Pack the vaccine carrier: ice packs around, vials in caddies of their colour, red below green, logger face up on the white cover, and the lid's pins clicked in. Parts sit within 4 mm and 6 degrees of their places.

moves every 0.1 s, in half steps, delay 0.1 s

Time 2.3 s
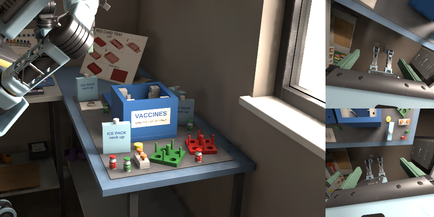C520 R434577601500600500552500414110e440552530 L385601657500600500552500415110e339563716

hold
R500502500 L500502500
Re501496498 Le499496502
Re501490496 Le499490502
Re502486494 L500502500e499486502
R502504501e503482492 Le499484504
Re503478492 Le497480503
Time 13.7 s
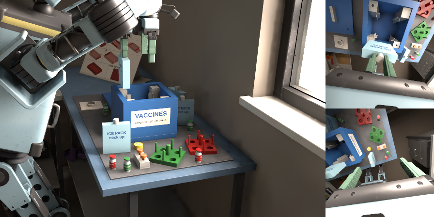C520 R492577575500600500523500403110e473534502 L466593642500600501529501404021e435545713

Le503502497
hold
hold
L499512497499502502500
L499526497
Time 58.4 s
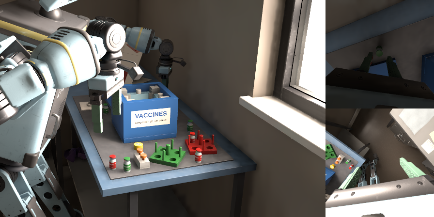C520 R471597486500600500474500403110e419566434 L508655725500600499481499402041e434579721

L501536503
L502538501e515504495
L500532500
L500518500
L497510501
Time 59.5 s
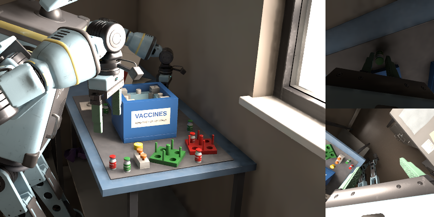C520 R471597486500600500474500403110e419566434 L509665726501600500482501402025e436581719

hold
hold
L500486500500500500494
L500460500
L499432496
L500410489
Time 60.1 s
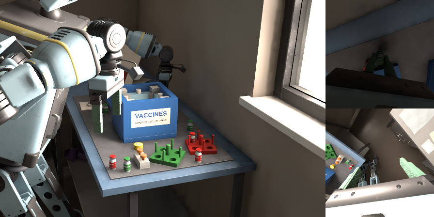C520 R471597486500600500474500403110e419566434 L509661726501600501482501402023e435580720

L500400481
L501400468
L500408453
L501418439
L502430424e510478497
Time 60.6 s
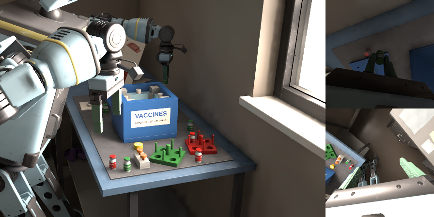C520 R471597486500600500474500403110e419566434 L508636718501600501482501402023e430575722

L500442413
L498456406
L499468402
L501478398
L500484394
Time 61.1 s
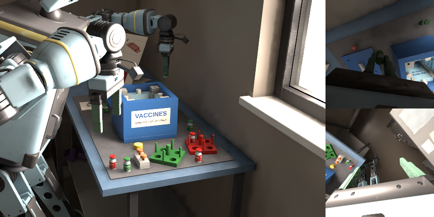C520 R471597486500600500474500403110e419567434 L508621695501600501482501402023e435571720

L500488394e544482478
L500490394e547482475
L501488396e551482470
L499490397e555484465
L500486394e557480459
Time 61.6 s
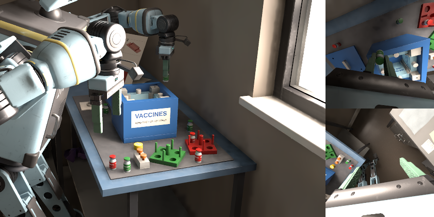C520 R471598486500600500474500403110e419566434 L508617665500600501482501402023e448567714

L499490396e559484453
L502486394e559484449
L499490396e559484443
L499490396e557482437
L499490396e554482432
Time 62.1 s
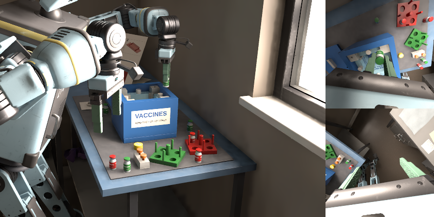C520 R471597486500600500474500403110e419567434 L508614636500600501482501402023e464562700

L499498396498502499500e552488427
L501508396e549494424
L502524401e545502423
L499544408e542516426
L499562419e535526434
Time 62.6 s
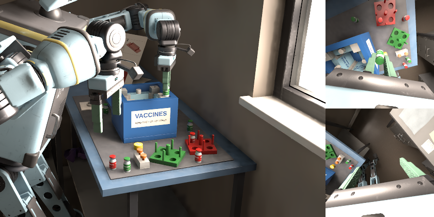C520 R471597486500600500474500403110e419566434 L508615608500600500481500402023e478559679

L499578438
L501590456
L499600472
L499592485
L500574494e506534489
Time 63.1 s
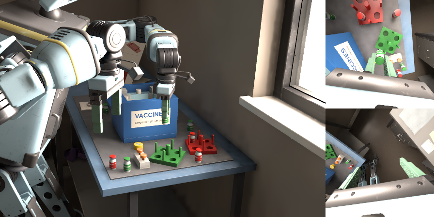C520 R471597486500600500474500403110e419566434 L508638592500600500481500402023e486571665

L500548500
L499520502
hold
hold
L500500500
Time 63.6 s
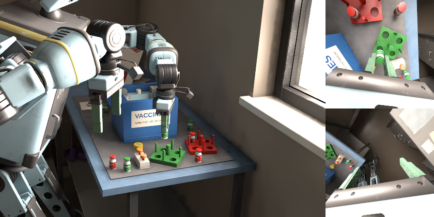C520 R471597486500600500474500403110e419567434 L508649591501600500481500402023e486576664

L498508499
L496522501
L496536501
L498544499
L500546500
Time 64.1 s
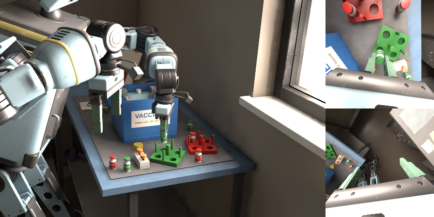C520 R471597486500600500474500403110e419567434 L507655591501600500481500402023e486579663

L500540500
L500534500
L500526500
L499518502
hold
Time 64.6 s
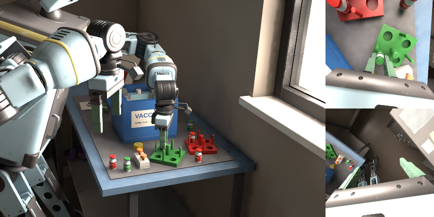C520 R471597486500600500474500403110e419567434 L507664591501600500481500402023e486585662

hold
L500502500499500502511
hold
hold
hold
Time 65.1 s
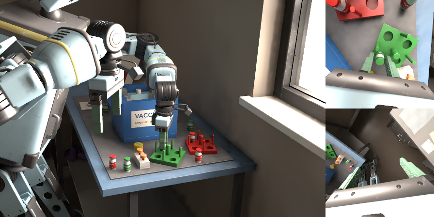C520 R471597486500600500474500403110e419567434 L507665591500600500481500402034e486586662

L500496500
L500480500e501480498
L500460500
L494446494
L481446487502500501503
L458452470
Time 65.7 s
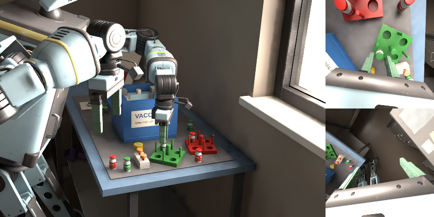C520 R471597486500600500474500403110e419566434 L506657591500600499481499402034e486581663

L431468450500500500500
L419486441e510490455
L417500440500500500503e509498446
L415510440e507508439
L415514440e505512434
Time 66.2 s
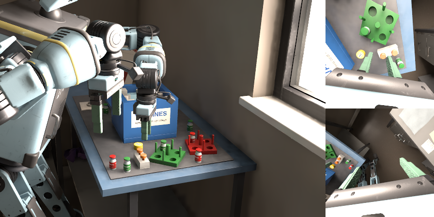C520 R471597486500600500474500403110e419567434 L489650578500600500481500402040e488577653

L417518440e502518429
L419518441e499518427
L432516452
L451512465498500499503
L473506480
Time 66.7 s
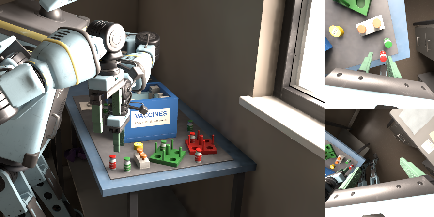C520 R471597486500600500474500403110e419566434 L467654562500600500481500402040e488581634

hold
hold
hold
hold
hold
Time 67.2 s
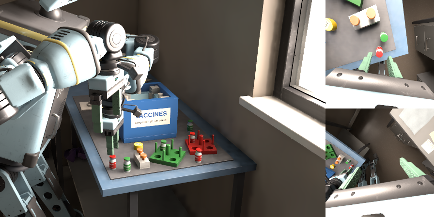C520 R471597486500600500474500403110e419566434 L463655560501600499481500402043e488582631

L499510502502498501500
L497520503
L497532501
L499538502
L499536502
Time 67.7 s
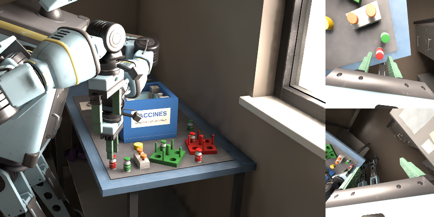C520 R471597486500600500474500403110e419566434 L463660560500600500482500402043e488585631

L498528499
L500516500
hold
hold
L500500500499500502474
